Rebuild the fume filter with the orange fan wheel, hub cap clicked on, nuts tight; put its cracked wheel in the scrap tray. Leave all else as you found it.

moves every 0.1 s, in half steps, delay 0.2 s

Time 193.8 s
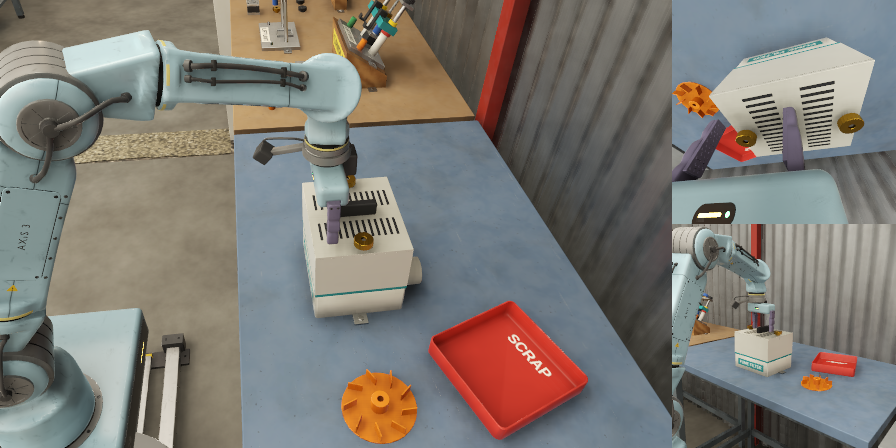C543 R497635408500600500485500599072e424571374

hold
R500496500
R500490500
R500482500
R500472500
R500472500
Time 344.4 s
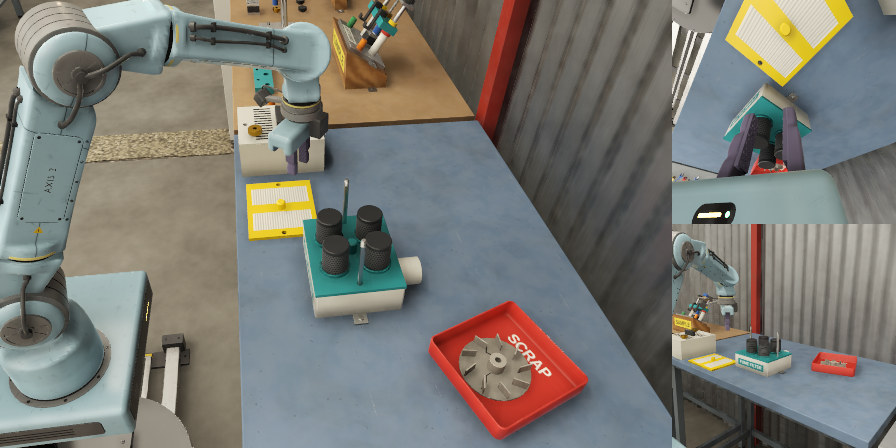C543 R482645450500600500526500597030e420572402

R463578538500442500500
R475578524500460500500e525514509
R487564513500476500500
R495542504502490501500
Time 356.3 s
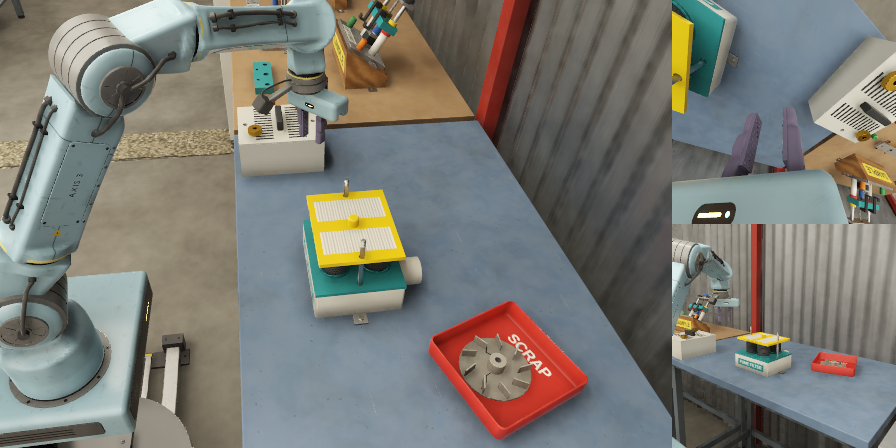C543 R485636464500600499413500550027e429577405

R458514590501444498500
R458514590500446500500
R461516589500448500500
R462520588502456501500
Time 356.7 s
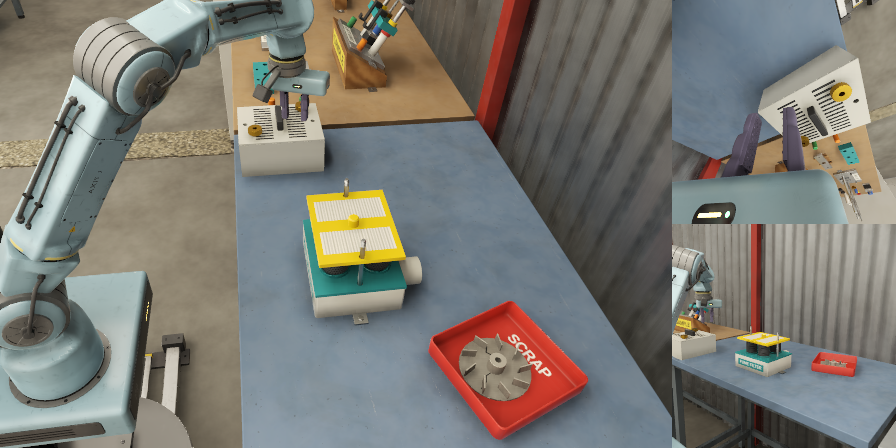C543 R475639486500600500400500505027e432582415

R465524580502470501500
R476526559500484500500
R484524535
R493516515500498500500
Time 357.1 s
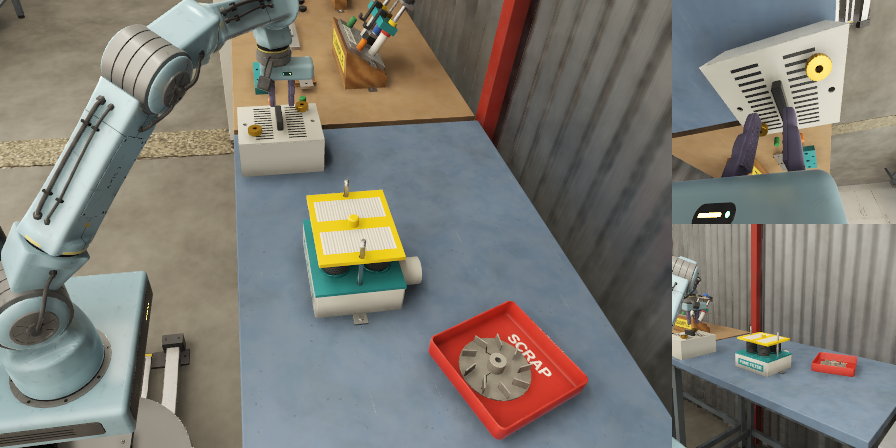C543 R469644501500600500401500484027e434589427

R498506503
hold
hold
R500500500
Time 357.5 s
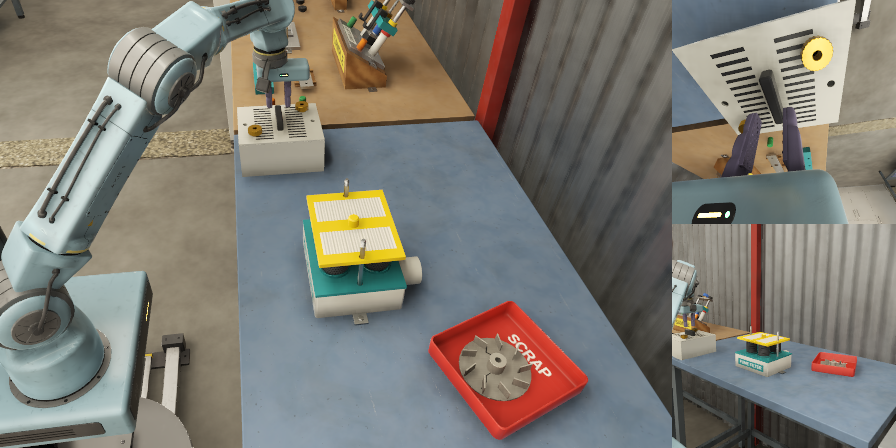C543 R468646502500600500401500484027e434590429

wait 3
R502510501
R503522499
R503532499
R500536500
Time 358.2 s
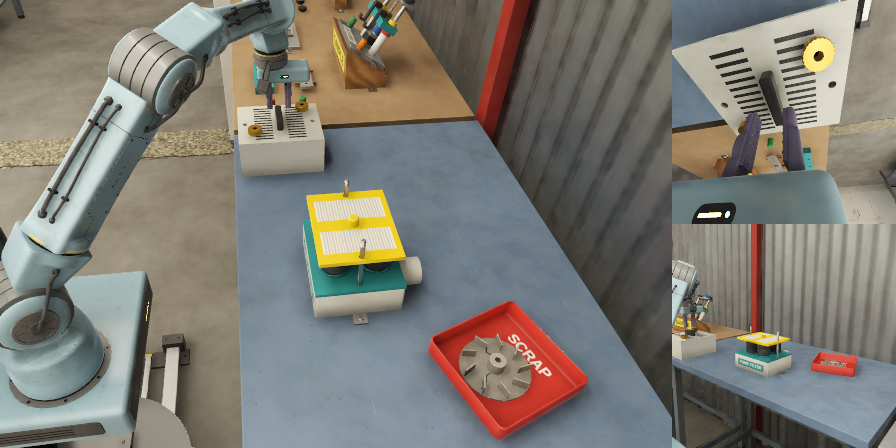C543 R468648503500600500401500483027e435591429

R499532502
R500522500
R504510500
R507504500
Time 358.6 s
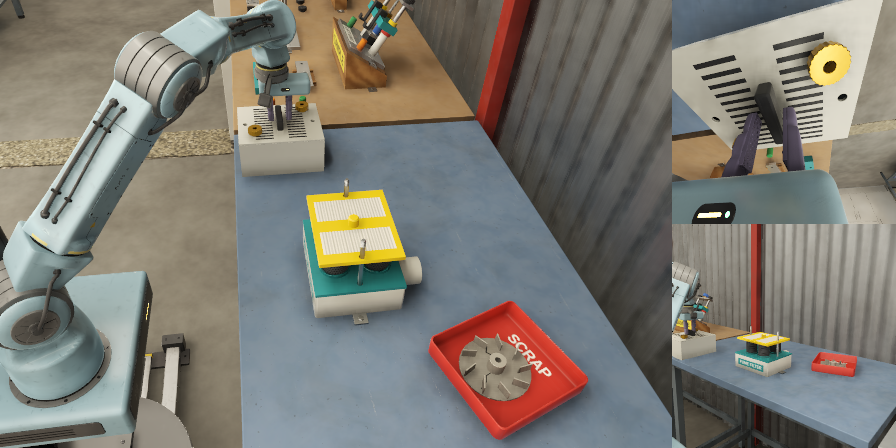C543 R468655503500600500401500484027e436592429

R507500500
hold
hold
R500500500501500498473
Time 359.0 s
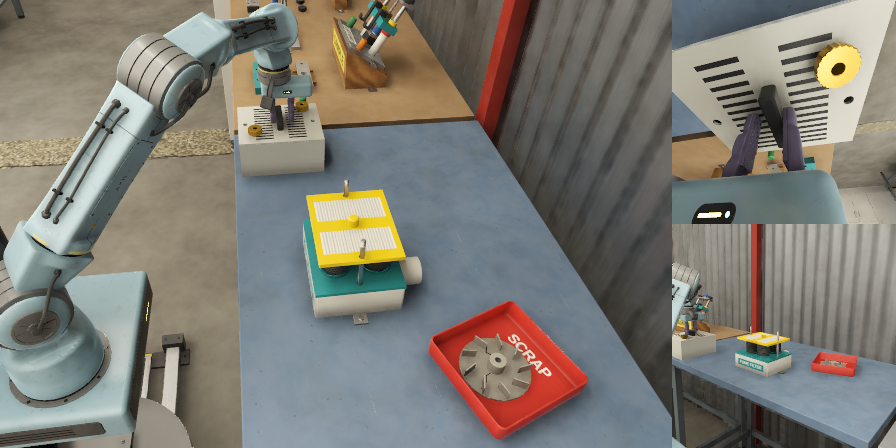C543 R469655503500600500401500484027e437593429

hold
hold
hold
hold
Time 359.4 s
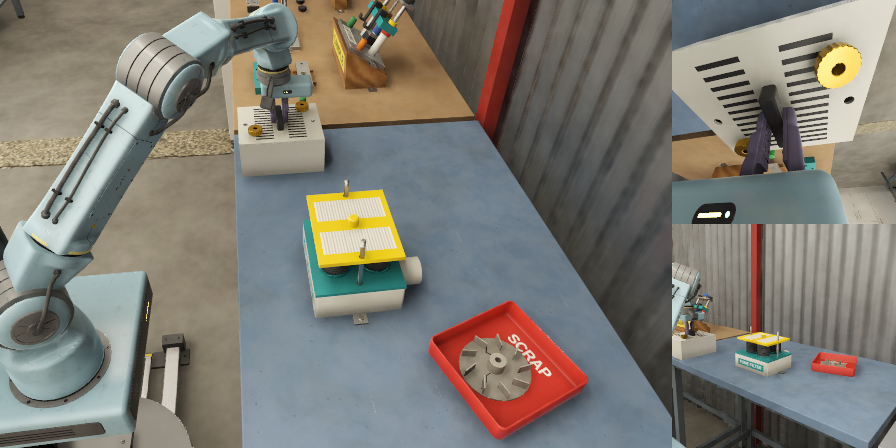C543 R469655503500600500401501484014e436592429

hold
hold
hold
R500490500
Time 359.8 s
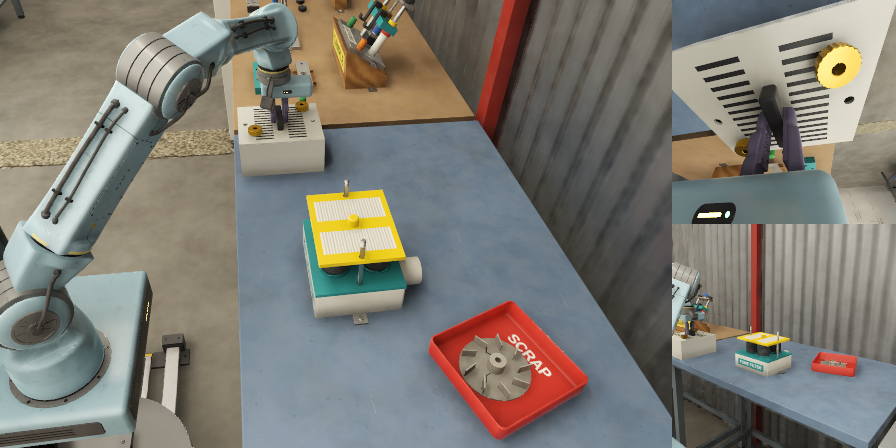C543 R469655503500600500401501484013e436592429

R500474500
R501450498500504500500
R503426492500508500500
R509412479500514500500
R515410467500524500500
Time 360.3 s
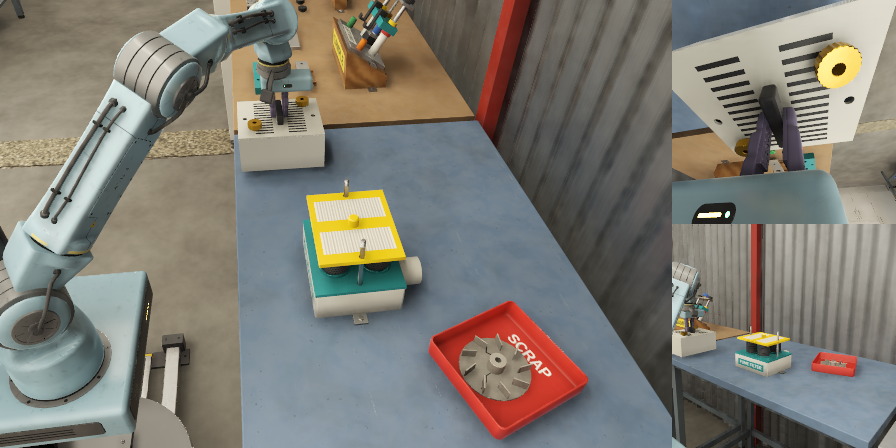C543 R470648502500600500401500486013e434590429

R523416450500536500500
R527424439501542498500
R531434430500544500500
R534446422500546500500
